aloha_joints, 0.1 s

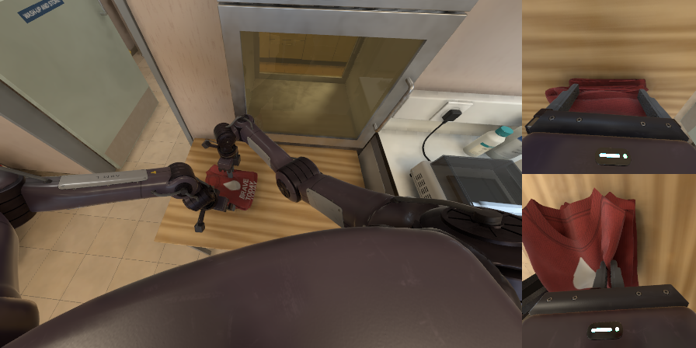R joints 47 -11 -14 34 -80 -81 -147, 534 8 89, -14 7 -99, 88 -45 -15, 6. L joints 79 33 -116 109 -51 -29 131, 407 80 84, 22 -11 -97, 47 88 1, 110. Torso joints 785. Base. Camera 122 -16 741, 50 -13 -86, -26 -97 0
[1.387, 0.571, -2.022, 1.904, -0.895, -0.502, 2.289, 1.00, 0.827, -0.195, -0.242, 0.593, -1.388, -1.414, -2.564, 0.06, 0.785, 0.000, 0.000, 0.000]

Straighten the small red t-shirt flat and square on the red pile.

[1.386, 0.571, -2.022, 1.904, -0.895, -0.502, 2.288, 1.00, 0.800, -0.183, -0.250, 0.643, -1.374, -1.423, -2.568, 0.04, 0.786, 0.000, 0.000, 0.000]
